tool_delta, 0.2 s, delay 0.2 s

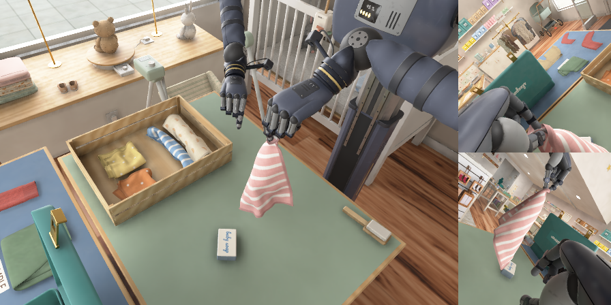R 48 611 703, -1 84 -53, -1 -53 -84, 18, tips 15 24 124, 15 70 126, 6 44 74, -10 41 66, -21 39 60. L 108 444 473, -18 98 -9, 88 20 42, 0, tips 16 -40 123, 16 -56 124, 7 -45 64, -10 -43 57, -22 -42 52. Base. Camera 1604, 2 72 69, 100 -3 0

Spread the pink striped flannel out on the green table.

R507505497495502518499t500500500i500500500m500500500l500499500 L503497501500497486500t499497499i500504499m500500500r500500500l501500499 B500500500
